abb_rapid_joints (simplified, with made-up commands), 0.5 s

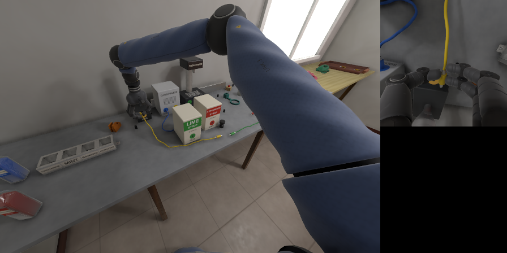R joints 112 -5 -111 75 -69 22 48, 824 248 97, 9 6 -99, -56 83 0, 7, tips 0 -16 158, 15 13 160, -15 14 161. Torso joints 562. Base. Head -5 40. Camera 142 -8 567, 76 -6 -65, -8 -100 0
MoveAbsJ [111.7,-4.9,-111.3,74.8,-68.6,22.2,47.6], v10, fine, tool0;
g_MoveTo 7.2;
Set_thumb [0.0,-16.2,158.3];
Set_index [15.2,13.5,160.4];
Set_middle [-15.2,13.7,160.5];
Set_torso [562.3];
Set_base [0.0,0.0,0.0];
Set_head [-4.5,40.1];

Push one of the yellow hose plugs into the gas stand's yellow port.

MoveAbsJ [108.0,-5.0,-113.2,72.4,-66.9,19.4,46.7], v150, fine, tool0;
g_MoveTo 0.0;
Set_thumb [0.0,-11.5,155.6];
Set_index [15.2,9.6,158.4];
Set_middle [-15.2,7.8,157.6];
